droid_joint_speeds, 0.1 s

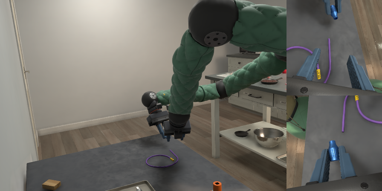R joints 25 58 -28 102 -80 95 -88, 638 -400 56, -28 55 -79, 89 46 0, 18. L joints 107 5 -131 107 87 -7 -169, 620 -259 95, -2 -66 -75, -100 3 0, 50. Torso joints 725. Base. Camera 830 898 572, -7 -97 -23, -99 9 -8

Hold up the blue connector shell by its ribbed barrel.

[0.00, 0.01, 0.00, 0.00, 0.00, 0.00, 0.00, 1.00, 0.00, 0.00, 0.00, 0.01, -0.03, 0.00, 0.03, 0.54, 0.000, 0.000, 0.000, 0.00]
